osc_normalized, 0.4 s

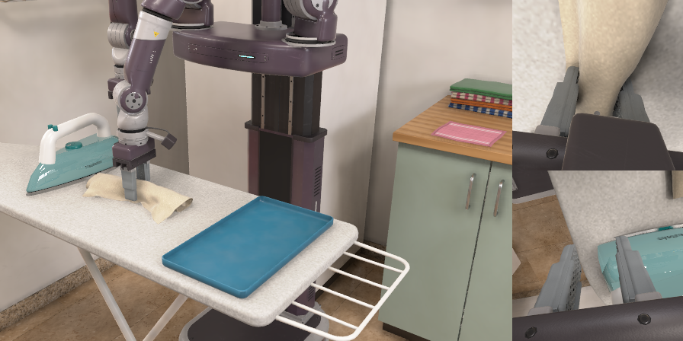R 320 -167 998, 0 0 -100, 100 -4 0, 36. L 445 -29 896, 1 0 -100, -99 -16 -1, 37. Base. Camera 1226 852 1425, -76 -53 -38, -58 82 1

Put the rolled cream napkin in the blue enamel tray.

[0.000, 0.000, 0.000, 0.000, 0.000, 0.000, 0.23, 0.000, 0.001, -0.002, -0.003, 0.001, 0.001, 0.30, 0.000, 0.000, 0.000]
